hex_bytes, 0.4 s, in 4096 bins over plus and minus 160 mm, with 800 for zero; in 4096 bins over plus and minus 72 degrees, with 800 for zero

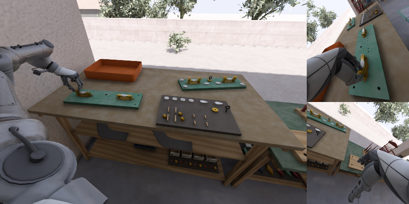R 614 228 83, 0 100 0, 49 0 87, 104, tips 9 -10 133, 25 112 135, 7 113 135, -11 113 131. L -485 417 647, 1 100 1, -95 1 -32, 11, tips 16 -36 134, 25 -65 136, 6 -61 135, -11 -47 60. Base. Head 29 39. Camera 483, 0 63 78, 100 0 0

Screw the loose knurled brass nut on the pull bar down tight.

8008008008008008000008008008008008008008008008008008008007FB8077FD803805892FFF7F38017F6800800800800800800800800800800800800800800
